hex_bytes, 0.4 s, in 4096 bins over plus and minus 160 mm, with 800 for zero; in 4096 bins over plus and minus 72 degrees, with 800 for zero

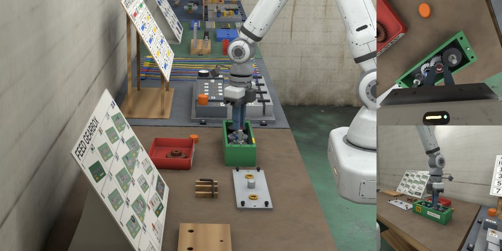R 155 595 1743, 0 100 0, 54 0 84, 19. Base. Camera 672, 0 33 95, 100 -1 0

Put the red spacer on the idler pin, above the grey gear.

7E87FF888800800800FF7800800800
